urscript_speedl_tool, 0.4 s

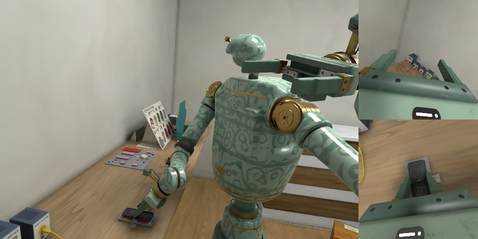R -121 568 812, -63 76 16, 24 0 97, 41. L 144 15 380, -94 7 -34, -34 -16 93, 110. Base. Camera 608, 2 24 97, 100 -6 0

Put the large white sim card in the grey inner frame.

speedl(in_tool([0.041, 0.000, -0.045, 0.00, 0.00, 0.00]), a=5) # right
rq_move(161) # right
speedl(in_tool([0.000, 0.000, 0.001, 0.00, 0.00, 0.00]), a=5) # left
rq_move(0) # left
set_base([0.000, 0.000, 0.000])
